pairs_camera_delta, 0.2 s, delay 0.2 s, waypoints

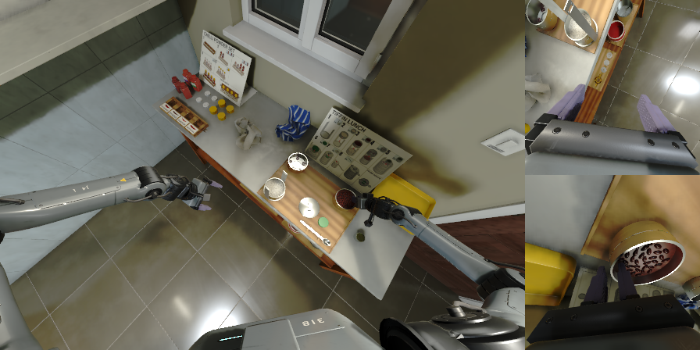R 491 125 911, 0 -6 100, -100 0 0, 22. L -212 91 745, 39 25 88, -45 89 -6, 94. Base. Camera 953, 0 -38 -93

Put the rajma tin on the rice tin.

R: position x=+0 y=+0 z=+0 rotation rx=-0.1 ry=-0.1 rz=+0.0 grip=-19 | L: position x=+0 y=+0 z=+0 | base forward=+0 left=+0 turn_left=+0.0
